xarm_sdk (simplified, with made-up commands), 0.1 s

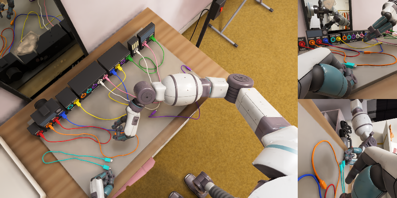R 604 78 86, 45 62 -64, -80 60 4, 13, tips 21 35 153, 23 82 155, 9 54 93. L 484 238 -6, 14 -55 -82, -94 18 -29, 0, tips 46 -81 125, 28 -55 79, 8 -50 80. Base. Camera 374 84 1095, 22 -22 -95, -70 -71 0
right.set_servo_cartesian([604.2, 77.7, 86.2, 176.8, 50.0, -129.7])
right.set_gripper_position(89)
right.move_thumb(21.4, 35.0, 152.9)
right.move_index(22.9, 81.8, 154.6)
right.move_middle(8.7, 54.1, 92.9)
left.set_servo_cartesian([484.4, 238.4, -6.4, -160.5, -29.7, -110.9])
left.set_gripper_position(0)
left.move_thumb(46.3, -80.6, 125.2)
left.move_index(28.4, -55.4, 79.1)
left.move_middle(7.7, -49.8, 79.7)
base.move(0.0, 0.0, 0.0)

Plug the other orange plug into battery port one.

right.set_servo_cartesian([598.6, 71.3, 68.6, 176.9, 49.9, -127.8])
right.move_thumb(21.4, 35.1, 152.9)
right.move_index(22.6, 81.7, 154.6)
left.set_servo_cartesian([485.0, 238.4, -17.2, -160.6, -30.6, -110.9])
left.move_thumb(43.3, -79.8, 126.4)
left.move_index(28.5, -55.4, 79.8)
left.move_middle(7.6, -48.9, 82.6)
